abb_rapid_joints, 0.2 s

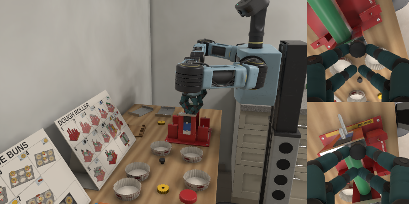R joints 97 34 -94 130 94 -87 -69, 317 -63 182, 0 -1 -100, -96 28 0, 19, tips 18 -18 130, 19 17 131, -19 6 127, -19 -6 127. L joints 96 45 -93 134 94 -88 61, 317 108 181, -1 0 -100, -88 47 1, 20, tips 19 18 131, 19 -18 131, -19 -9 128, -19 8 128. Torso joints 705. Base. Camera 159 1257 612, 27 -91 -32, -96 -28 -2
T_ROB_R: MoveAbsJ [97.0,34.4,-94.1,129.5,94.4,-86.5,-69.2], vmax, fine, tool0;
T_ROB_R: g_MoveTo 18.8;
T_ROB_R: Set_thumb [18.3,-17.5,130.4];
T_ROB_R: Set_index [18.6,17.5,130.6];
T_ROB_R: Set_middle [-18.6,6.3,127.2];
T_ROB_R: Set_ring [-18.6,-6.4,127.1];
T_ROB_L: MoveAbsJ [95.6,45.2,-93.2,134.4,93.7,-88.0,61.1], vmax, fine, tool0;
T_ROB_L: g_MoveTo 19.8;
T_ROB_L: Set_thumb [18.7,17.5,130.7];
T_ROB_L: Set_index [18.6,-18.5,131.3];
T_ROB_L: Set_middle [-18.6,-8.6,128.3];
T_ROB_L: Set_ring [-18.6,8.4,128.1];
Set_torso [705.3];
Set_base [0.0,0.0,0.0];

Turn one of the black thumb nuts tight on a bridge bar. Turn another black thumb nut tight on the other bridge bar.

T_ROB_R: MoveAbsJ [97.3,36.1,-94.7,128.6,94.3,-86.3,-31.8], vmax, fine, tool0;
T_ROB_R: g_MoveTo 3.8;
T_ROB_R: Set_thumb [18.3,-11.0,128.9];
T_ROB_R: Set_index [18.6,6.5,127.1];
T_ROB_R: Set_middle [-18.6,7.3,128.1];
T_ROB_R: Set_ring [-18.6,-7.4,128.1];
T_ROB_L: MoveAbsJ [94.8,42.9,-92.5,132.4,93.0,-88.2,21.4], vmax, fine, tool0;
T_ROB_L: g_MoveTo 5.6;
T_ROB_L: Set_thumb [18.6,15.1,130.7];
T_ROB_L: Set_index [18.6,-13.0,130.3];
T_ROB_L: Set_middle [-18.6,-13.7,130.3];
T_ROB_L: Set_ring [-18.6,13.5,130.1];
Set_base [-0.1,0.0,0.0];
